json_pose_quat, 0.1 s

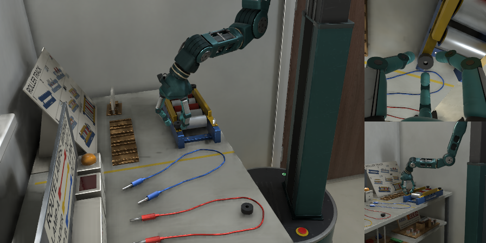R 382 277 80, 0 -1 -100, -99 -12 0, 43, tips 0 -30 152, 26 15 152, -26 15 153. Base. Camera 277 1278 603, 8 -88 -46, -100 -7 -5
{"arm": {"position": [0.382, 0.277, 0.080], "rotation": [0.005, 0.747, -0.665, 0.003], "gripper": 0.043, "thumb": [0.000, -0.030, 0.152], "index": [0.026, 0.015, 0.152], "middle": [-0.026, 0.015, 0.153]}, "base": [0.000, 0.000, 0.000]}

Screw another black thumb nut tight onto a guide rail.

{"arm": {"position": [0.383, 0.276, 0.076], "rotation": [0.000, 0.807, -0.590, -0.001], "gripper": 0.031, "thumb": [0.000, -0.025, 0.152], "index": [0.018, 0.010, 0.152], "middle": [-0.021, 0.012, 0.153]}}
